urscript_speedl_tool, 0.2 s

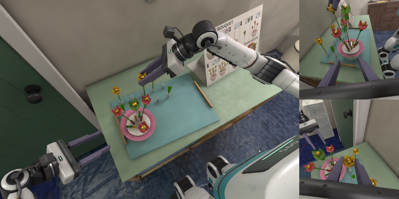R -37 484 351, -72 69 -8, 4 16 99, 37. L -198 599 138, 62 56 55, 67 0 -75, 60. Camera 765, -2 88 47, 100 2 0

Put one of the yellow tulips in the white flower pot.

speedl(in_tool([0.074, -0.078, 0.103, 0.63, -0.14, -0.19]), a=5) # right
rq_move(196) # right
speedl(in_tool([0.000, 0.000, 0.000, 0.00, 0.00, 0.00]), a=5) # left
rq_move(135) # left
